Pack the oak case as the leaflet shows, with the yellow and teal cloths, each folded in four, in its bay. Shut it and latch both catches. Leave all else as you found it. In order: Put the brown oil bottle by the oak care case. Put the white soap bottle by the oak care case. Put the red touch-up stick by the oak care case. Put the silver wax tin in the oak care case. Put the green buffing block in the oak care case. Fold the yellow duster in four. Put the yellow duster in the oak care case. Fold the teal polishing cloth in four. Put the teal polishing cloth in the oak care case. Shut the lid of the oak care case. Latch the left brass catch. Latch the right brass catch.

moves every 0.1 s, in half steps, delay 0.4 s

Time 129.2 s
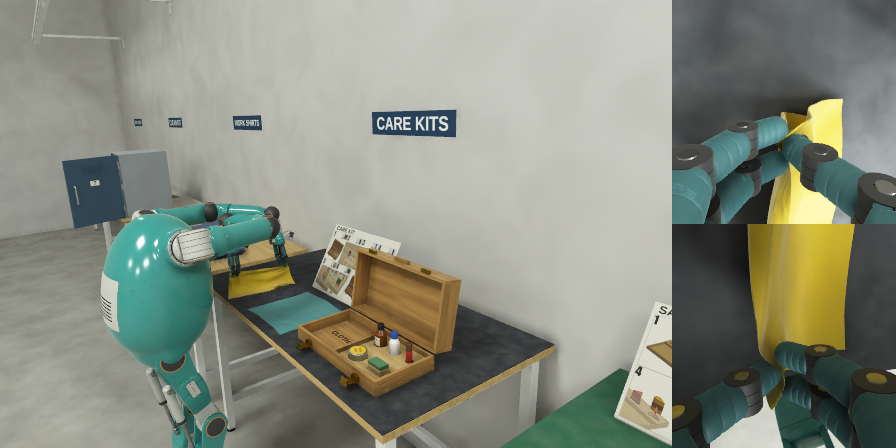C514 R381675731505599488549487414000t500490646i512503647m488505647e427614686 L432674760517598495549488414000t500508647i512494648m488496648e347616775

R478534534493500493500 L481534534491500495500
R489520520 L489520520
hold
hold
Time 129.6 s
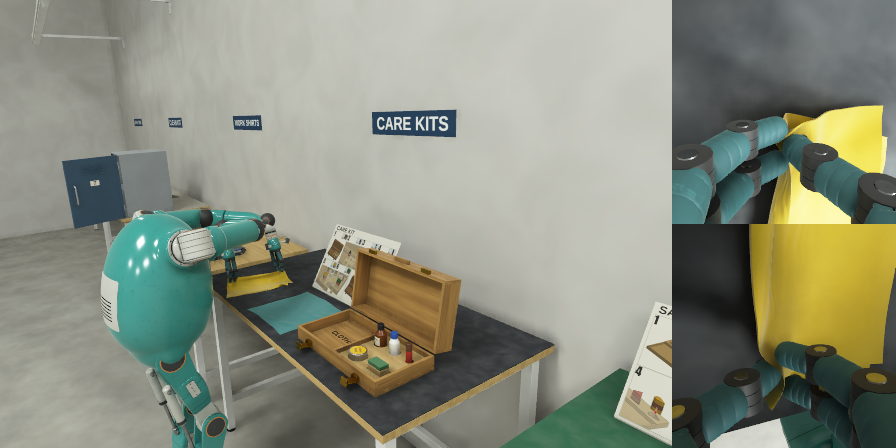C514 R374686743512597478548475416000t500490646i512503647m488505647e410619696 L426685772522596484547475415000t500508647i512494648m488496648e338623779

hold
hold
hold
Rt500509496i500494497m500494497 L500500500499502501500t500490495i500508496m500508496
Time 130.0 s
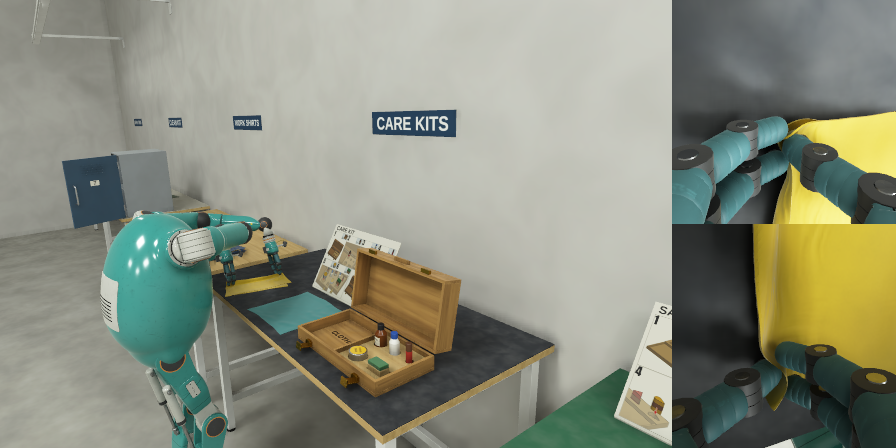C514 R372691747515595474547470417000t500490646i512503647m488505647e399621699 L423690777524595480546470416000t500508647i512494648m488496648e335627781

Rt500496499i500509500m500508500 L501498499t500504498i500494499m500493499
Rt500481500i500524500m500521500 L501498499500500500500t500520499i500480499m500477499
Rt500476500i500529500m500525500 Lt500524500i500476500m500473499
Ri500524500m500522500 Lt500523500i500477500
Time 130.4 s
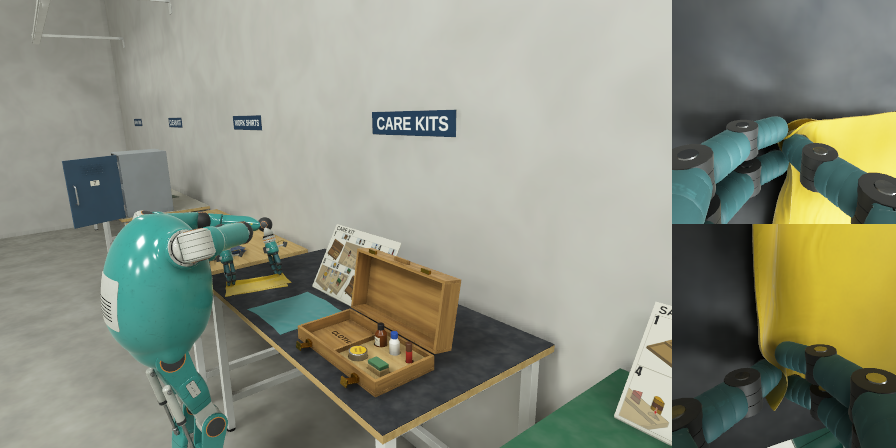C514 R372691747515596475547471417000t500490646i512503647m488505647e400621699 L423690777524595480546471416000t500508647i512494648m488496648e335627781

Lm500487500
R500500500t500493501
Rt500494501 Lt500501500
Lm500497500
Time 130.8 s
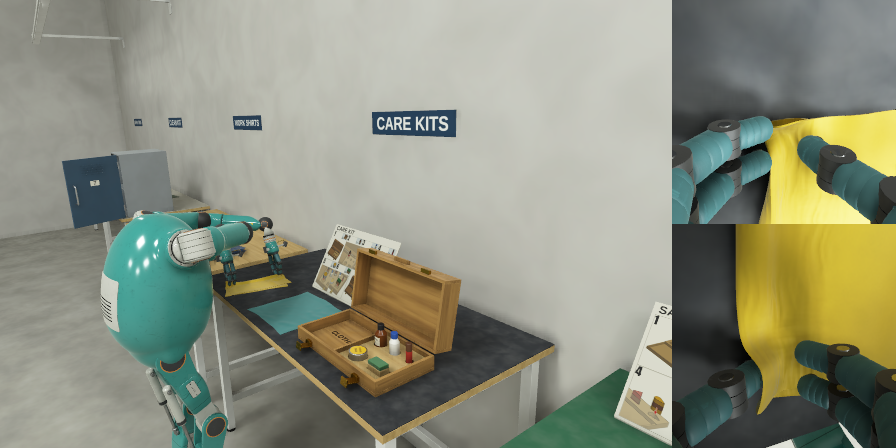C514 R372691747514596475547471417026t500476646i512520647m488520647e400621699 L423690776523595479546471416025t500522646i512481647m488480647e335626780

Rt500494500
hold
Rt500494501 Lm500497500
R500490500t500495501 L499488501
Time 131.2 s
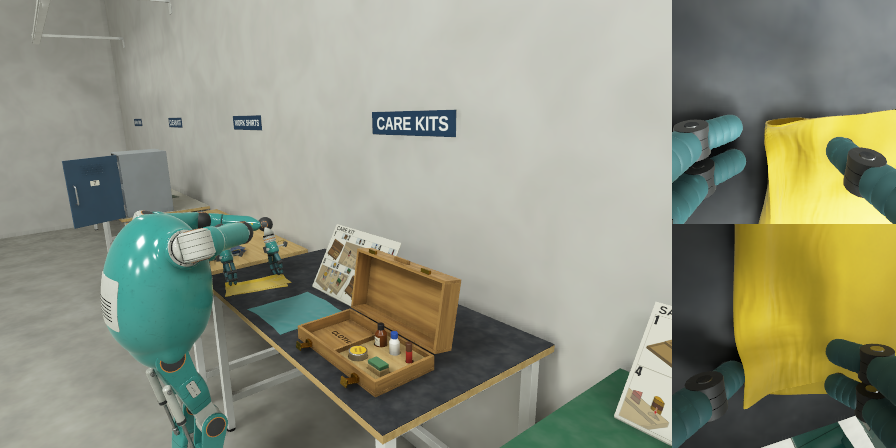C514 R372691747514596475547471417048t500467645i512533647m488533647e400621699 L423690776523595479546471416049t500534646i512467647m488469647e335626780

R500470500 L499470501m500497500
R504454490499504499500t500500501 L499446501499496501500m500499500
R508450469500512497500t500503500 L491430497499488504500m500501500
R515464440503526497500 L482428496499472510500
R526486412504540496500t500503499 L470440494496456516500
R537500397506552494500 L462456491495444520500
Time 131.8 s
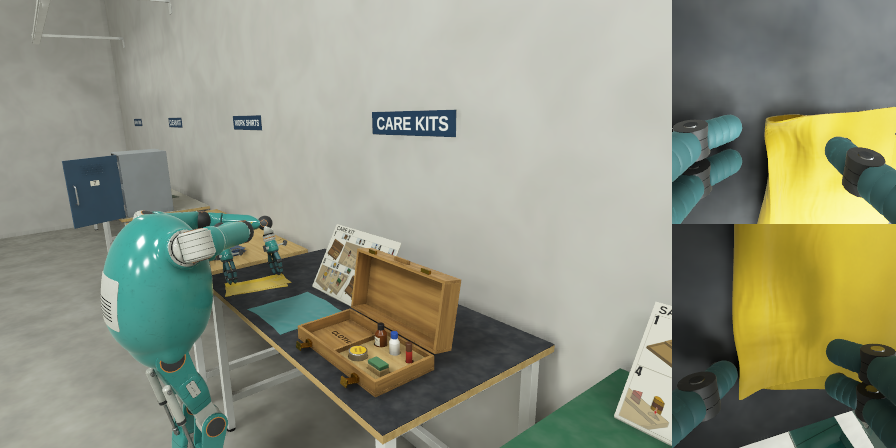C514 R372689747514596475548471417053t500463646i512533647m488533647e401619699 L423688776523595479546471416050t500534646i512467647m488466647e335625781

R543500400507560493500 L459466491496442521500
R549484420510562493500 L460468493498440520500
R554464449511564494500 L460470493499440518500
R559442484514564494500 L459470491500440517500
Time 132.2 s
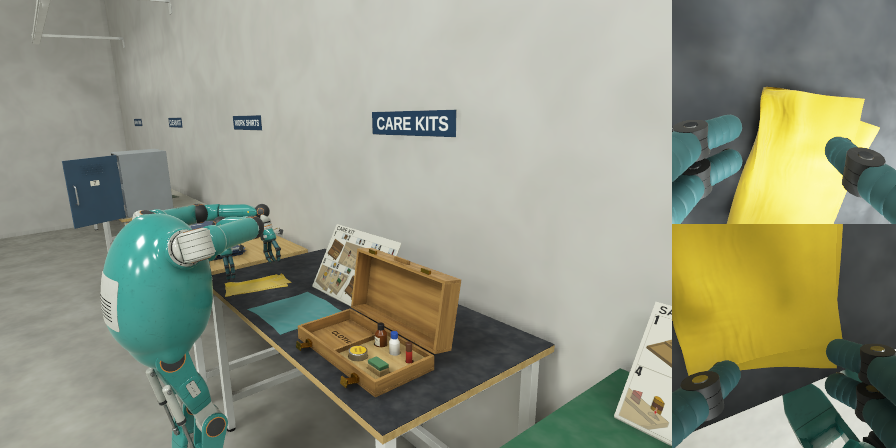C514 R375680735512596475531472409051t500465646i512533647m488533647e415615694 L419672776521596482564473428050t500534646i512467647m488467647e332616783

R564422517514562494500 L459470491499440516500
R570414534515560495500 L460472493500440514500
R579416539518560495500 L460472493503438514500
R587432530520560497500 L460472493503438514500
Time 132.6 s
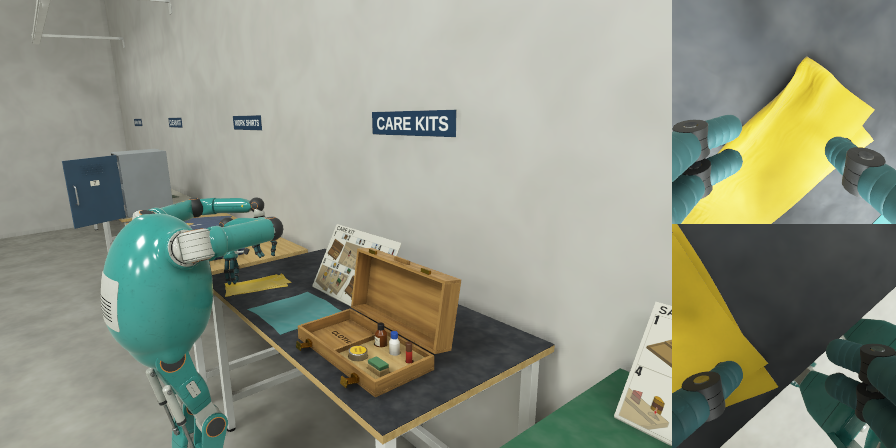C514 R385677718507597478486479403050t500466645i512533647m488533647e435613680 L410665774514598489592483464050t500534646i512467647m488467647e327610785

R589454513517560500500 L460470493505440513500
R582476498514554500500 L466474492505448513500
R566494488510542501500 L473480494503460508500
R544502489507528501500 L483488498503474506500
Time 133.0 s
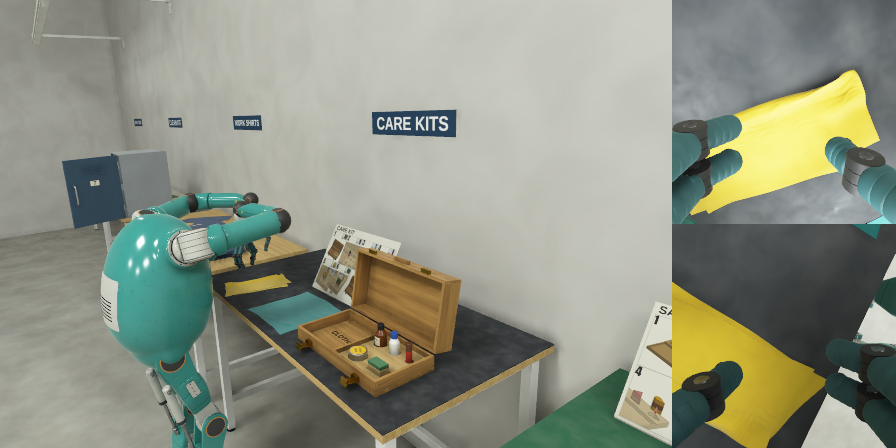C514 R400659724503599489443492418050t500466645i512533647m488533647e443602671 L401659773507600495599493508050t500534646i512467647m488467647e322604787

R520502494 L493494499501488501500
L499498499
hold
hold
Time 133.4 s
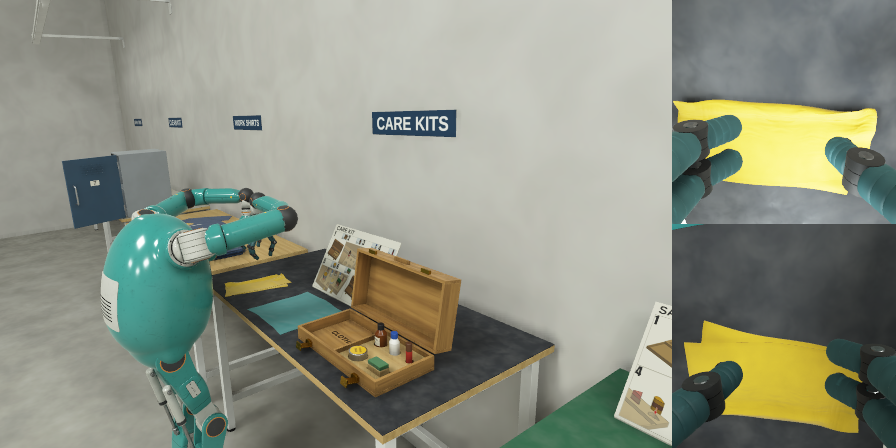C514 R417652724500600499416499446050t500466645i512533647m488533647e450599658 L393653771501600500589500545050t500534646i512467647m488467647e319599787

R492520509500502500500 L505526491499504501500e508504500
R483542517500506500500 L510554484497506500500
R475564526500508503500 L514578477497508500500
R471572533503508503500 L516590474497510500500
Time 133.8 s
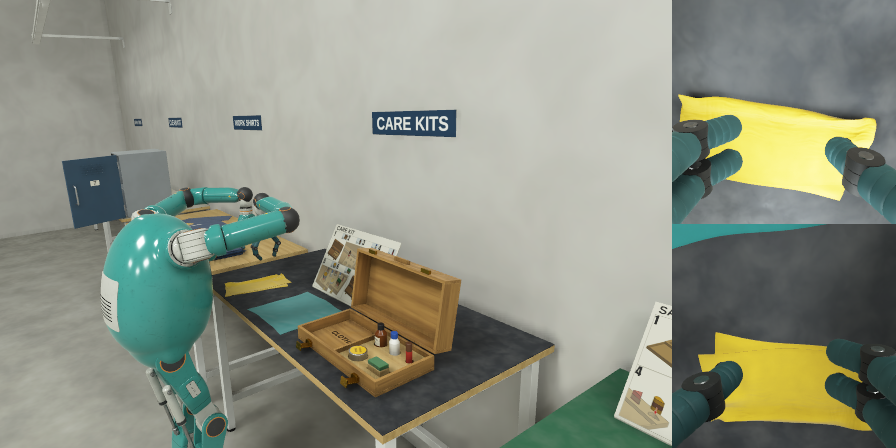C514 R420653723500600501413500450050t500466645i512533647m488533647e452600656 L392653771500600500587500550050t500534646i512467647m488467647e319599787

R468580536503508503500 L516600468494512500500
R470582535501508501500 L516596468496512499500
R468580533501508501500 L511588477497508500500
R470578532503508503500 L507576487499504499500
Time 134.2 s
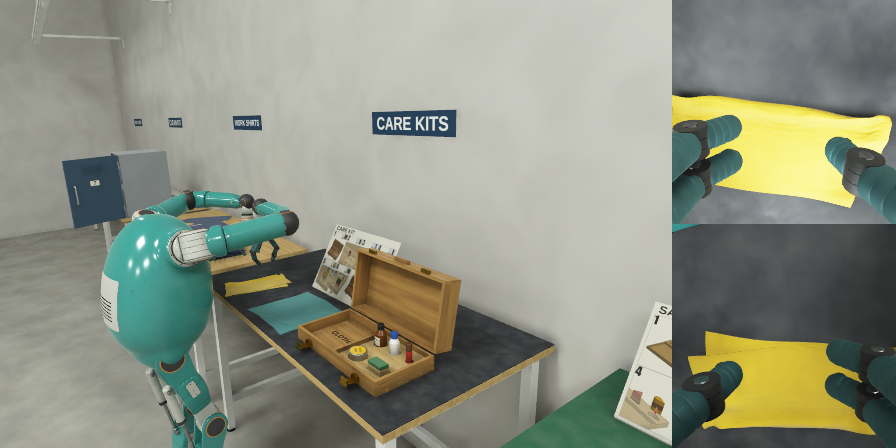C514 R417661727499600500411500454050t500466645i512533647m488533647e450604660 L394663768500600499589501546050t500534646i512467647m488467647e321603787

R481572520501506501500 L503554494499502499500
R490560510 L501534499
R497544503 L500516500
R499528499501500501500
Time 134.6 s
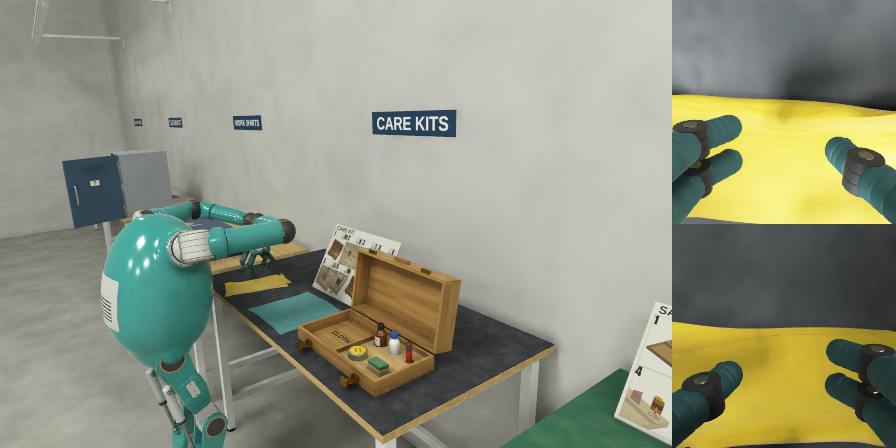C514 R410678735498600502409499459050t500466645i512533647m488533647e446615668 L397684762499600496592502539050t500534646i512467647m488467647e327614786

R501514499 Lt500501500
hold
hold
L500504500
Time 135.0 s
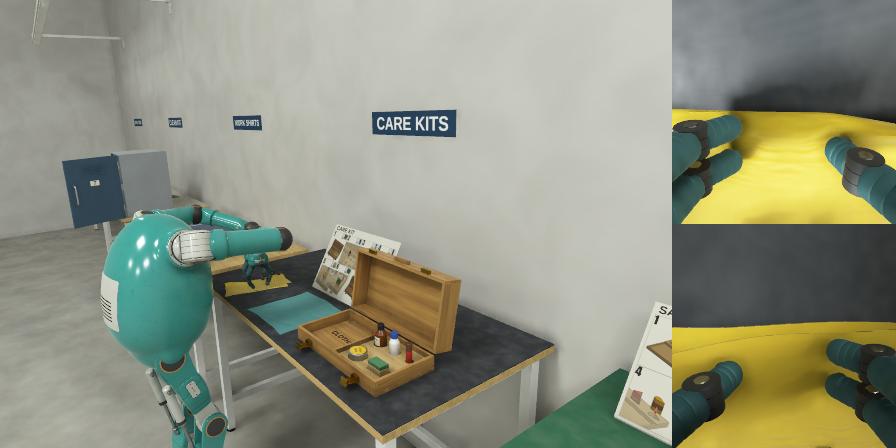C514 R407692738497600502408498462050t500466645i512533647m488533647e442622671 L398692761499600496592502538050t500533645i512467647m488467647e327619785

Rt500499501 L500506500
Ri500499501 L500506500
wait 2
Rt500505500i500495500m500495500 L500508500t500496500i500505500m500505500
hold
Ri500495500m500495500 Lt500496500m500505500
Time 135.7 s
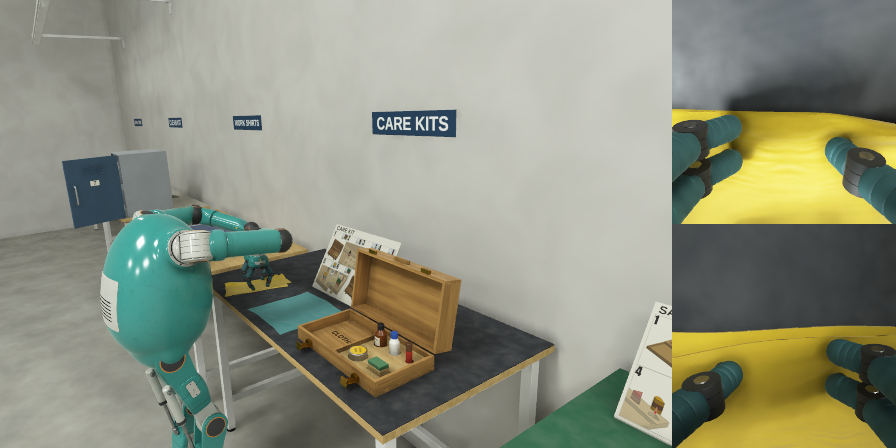C514 R407693738497600503408498462050t500466645i512533647m488533647e442623671 L398692761500600496592502538050t500534645i512467647m488467647e327619785

Rt500505500i500495500m500495500 L499506501t500496500i500505500m500505500
Rt500505500i500495500m500495500 Lt500496500i500505500m500505500
Rt500505500i500495500m500495500 Lt500496500m500505500
Rt500505500i500495500m500495500 Lt500496500i500505500m500505500
Rt500505500i500495500m500495500 Lt500496500m500505500
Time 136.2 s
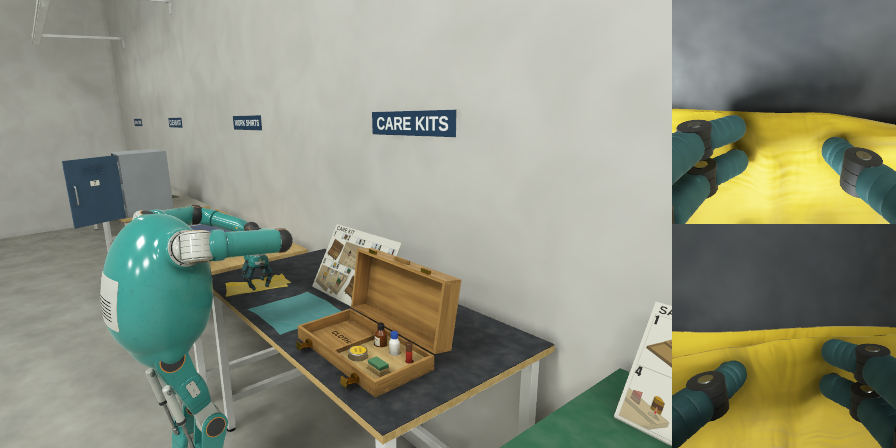C514 R407692738497600503408498462043t500469645i512530647m488529647e442623671 L398692761500600496592501538044t500531645i512470646m488471647e327619785

Rt500505500i500495500m500495500 Lt500496500i500504500m500505500
Rt500505500i500496500m500495500 Li500504500m500505500
Rt500504500i500496500m500495500 Lt500496501i500504501m500505500
Rt500504500i500496500m500495500 Li500504501m500505500
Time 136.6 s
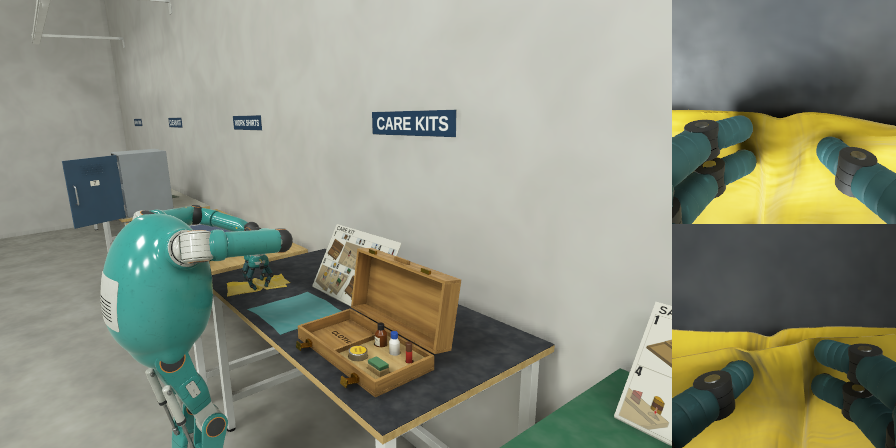C514 R407692738497600503408498462035t500473645i512526646m488524647e442623671 L398692761500600496592502538037t500528645i512473646m488475647e327619785

Rt500504501i500496501m500495500 Lt500496501i500504501m500505500
Rt500504501i500496501m500495500 Lt500495500i500505500m500505500
Rt500504501i500496501m500495500 Lt500495500i500506500m500505500
Rt500505500i500495500m500494500 Lt500495500i500506500m500505500
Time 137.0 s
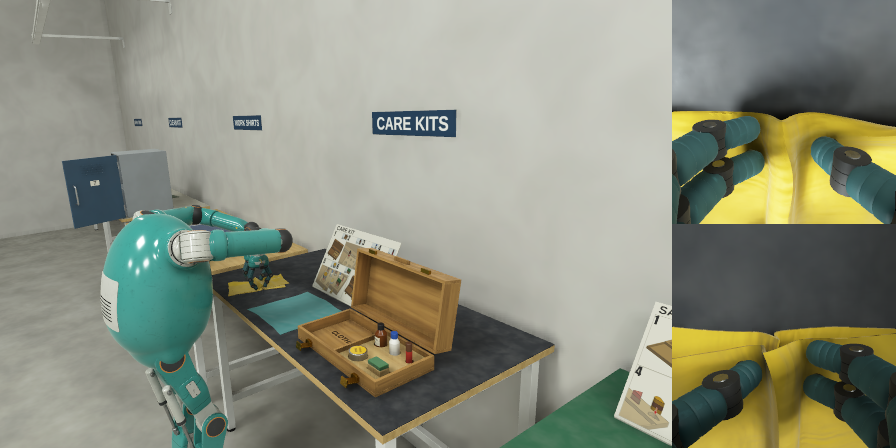C514 R407693738497600503408498462024t500479645i512521646m488519647e442623671 L398692761500600496593501538028t500525645i512478646m488481647e327619785

Rt500506500i500494500m500494500 Lt500495500i500505500m500505500
Rt500506500i500494500m500494500 Lt500495500i500505500m500505500
Rt500505500i500494500m500494500 Lt500495500i500505500m500506500
Rt500506500i500494500m500493500 Lt500495500i500506500m500506500
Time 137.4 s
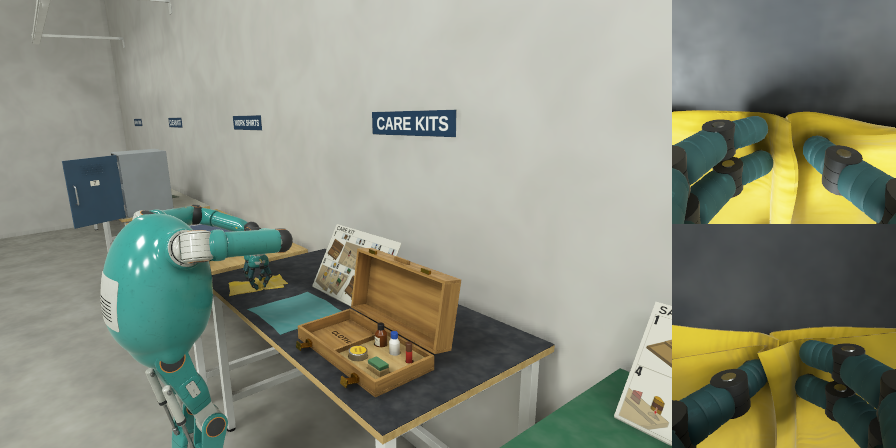C514 R407692738497600503408498462015t500483646i512517647m488513647e442623671 L398692761500600496592502538018t500520645i512483647m488487647e327619785

Rt500500499i500494500m500493499 Lt500495500i500506500m500506500
R501506499t500500499i500493499m500492498 L499506501t500494500i500506500m500507499
Ri500493499m500497498 L499504501t500499500i500507500
R503504500i500495499 Li500507499
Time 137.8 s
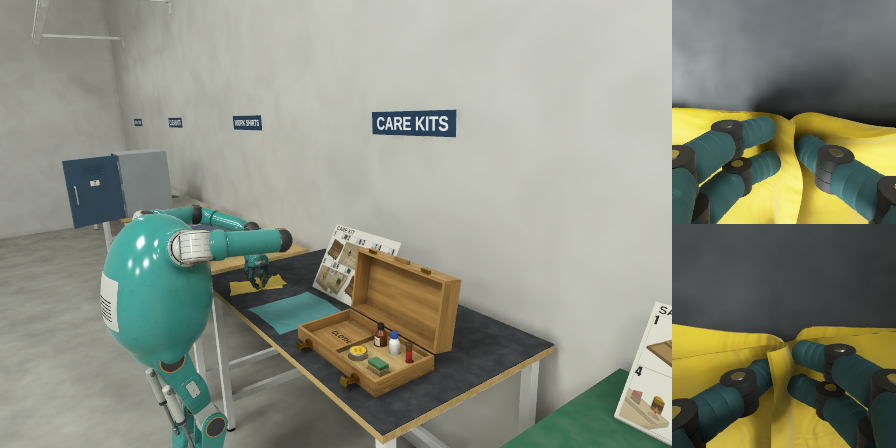C514 R407692738497600503408498462006t500488646i512512647m488509648e442623671 L398692761500600496592502538009t500515646i512487647m488492647e327619785

R503502500t500506498i500496498m500495498 L501502501i500508499m500503499
R503500500t500510496i500493496m500491496 Lt500493498i500504498m500505498
R503498500t500513495i500491496m500489496 L501498501t500489496i500506497m500508497
R503494500 L500494503t500485494i500508495m500511495
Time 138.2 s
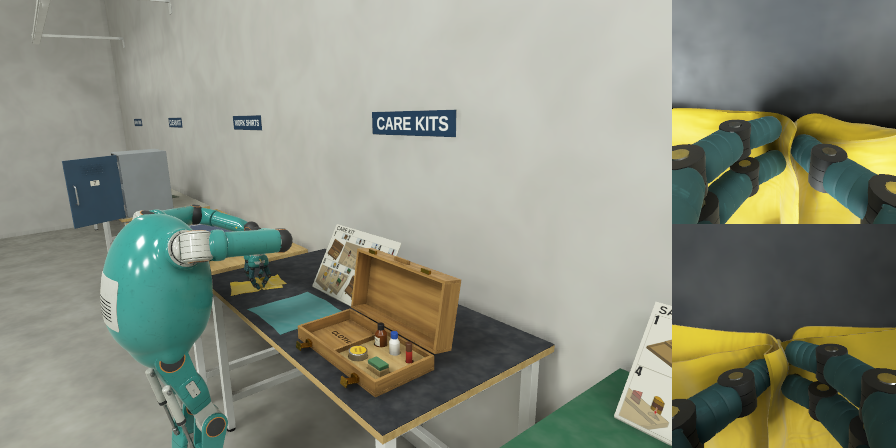C514 R407692738497600503408498462004t500486646i512509647m488505648e442623671 L397692761500600496592502538003t500513647i512491648m488495648e327619785

R501488499 L500488503
R501484499m500490495 L500484500i500508496
R500482500 L500482500
R499482499 L499482501
